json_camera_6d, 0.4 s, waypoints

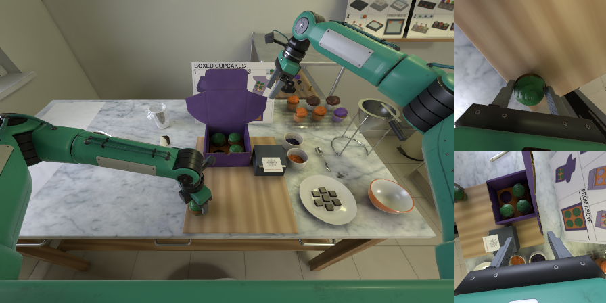R 162 -227 667, -35 62 70, 4 -74 67, 68. L -100 177 618, 0 67 74, 71 52 -47, 63. Base. Head 0 48. Camera 632, 0 -67 -74
{"right": {"position": [0.162, -0.227, 0.667], "rotation": [-0.935, -0.265, -0.236, 0.041, -0.741, 0.670], "gripper": 0.068}, "left": {"position": [-0.100, 0.177, 0.618], "rotation": [0.700, -0.529, 0.480, 0.715, 0.518, -0.470], "gripper": 0.063}, "base": [0.000, 0.000, 0.000], "head": [-0.002, 0.836]}

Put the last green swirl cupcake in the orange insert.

{"right": {"position": [0.160, -0.244, 0.685], "rotation": [-0.938, -0.216, -0.270, -0.020, -0.747, 0.665], "gripper": 0.068}, "left": {"position": [-0.101, 0.178, 0.620], "rotation": [0.697, -0.531, 0.481, 0.717, 0.523, -0.462], "gripper": 0.060}, "base": [0.000, 0.000, 0.000], "head": [-0.002, 0.836]}
